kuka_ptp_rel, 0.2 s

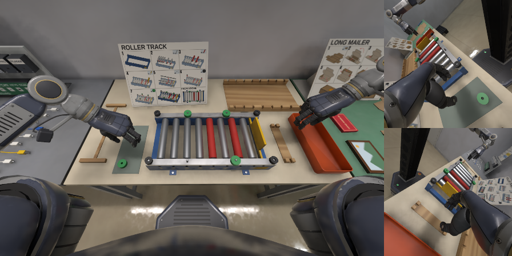R joints 75 85 -75 66 116 -112 -100, 396 -431 153, 0 0 -100, -18 98 0, 40, tips 14 19 124, 23 74 125, 6 74 126, -10 40 66, -21 39 60. L joints 81 85 -85 110 121 -83 -70, 334 240 130, 1 0 -100, 13 99 0, 51, tips 15 -13 124, 24 -80 125, 7 -80 126, -10 -40 66, -21 -39 59. Torso joints 513. Base. Head 0 56. Camera 104 0 562, 56 0 -83, 0 -100 0

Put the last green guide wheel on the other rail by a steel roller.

R: PTP_REL {A1 -0.08, A2 0.13, A3 0.07, A4 -0.10, A5 0.10, A6 -0.10, A7 0.07}
R: GRIP(40.3)
L: PTP_REL {A1 4.97, A2 -1.69, A3 -2.47, A4 -0.95, A5 -0.57, A6 -5.83, A7 -11.33}
L: GRIP(51.2)
SET_torso({t1 -1.3})
